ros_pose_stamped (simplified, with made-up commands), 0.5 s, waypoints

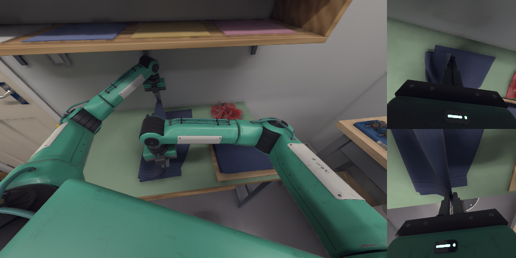R 343 202 933, 0 0 -100, 41 -91 0, 9. L 715 400 975, 15 8 -99, 43 -90 0, 3. Base. Head 15 48. Camera 132 23 1430, 64 17 -75, 26 -97 0
right_pose: {position: {x: 0.3429, y: 0.2018, z: 0.9329}, orientation: {x: 0.978, y: 0.208, z: 0.002, w: 0.001}}
right_gripper: {position: 0.0088}
left_pose: {position: {x: 0.7148, y: 0.3996, z: 0.9747}, orientation: {x: -0.972, y: -0.220, z: -0.084, w: 0.020}}
left_gripper: {position: 0.0031}
base: {forward: 0.0000, left: 0.0000, turn_left: 0.000}
head: {pan: 0.262, tilt: 0.837}

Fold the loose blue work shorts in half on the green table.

right_pose: {position: {x: 0.3488, y: 0.1935, z: 0.9233}, orientation: {x: 0.977, y: 0.207, z: -0.010, w: -0.056}}
right_gripper: {position: 0.0061}
left_pose: {position: {x: 0.7417, y: 0.3477, z: 0.9615}, orientation: {x: -0.969, y: -0.219, z: -0.079, w: 0.077}}
left_gripper: {position: 0.0051}
head: {pan: 0.259, tilt: 0.837}
